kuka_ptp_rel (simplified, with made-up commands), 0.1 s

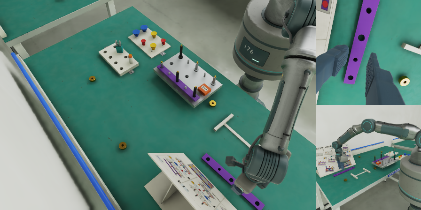R joints -30 72 50 4 65 -67, 635 364 874, -15 -2 -99, -98 -9 15, 37. Torso joints 281. Base. Camera 966 352 1652, -31 -45 -84, -79 61 -3

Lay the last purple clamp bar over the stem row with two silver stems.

PTP_REL {A1 -0.06, A2 0.42, A3 -0.09, A4 0.02, A5 -0.33, A6 0.03}
